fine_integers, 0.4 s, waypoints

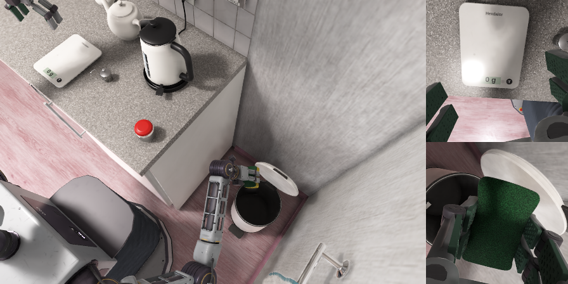R 688 -350 574, 43 -43 -79, 41 -69 60, 53. L 531 454 1122, 0 0 -100, 34 -94 0, 112. Camera 304 -419 1765, 32 24 -92, 61 -79 1
68763,-35008,57429,24259,7307,4138,5286,53122,45442,112205,30935,5457,3,11199

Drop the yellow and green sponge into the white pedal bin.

67474,-39570,48157,24820,5740,5699,5124,53138,45441,112228,30934,5454,-1,11200
